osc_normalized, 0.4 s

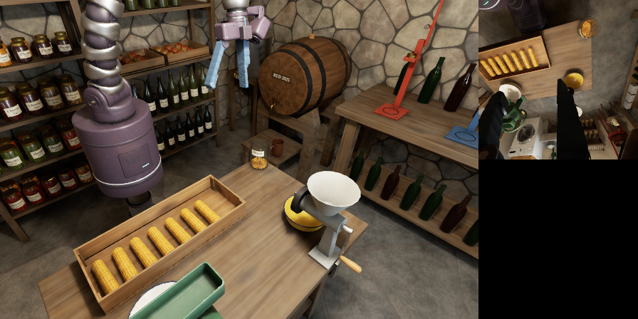R 432 309 486, 19 -5 -98, 7 100 -4, 116. Camera 1051 -277 820, -58 54 -60, 68 74 1

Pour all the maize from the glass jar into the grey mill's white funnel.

[-0.181, 0.394, -0.411, -0.028, -0.214, -0.055, -1.00]
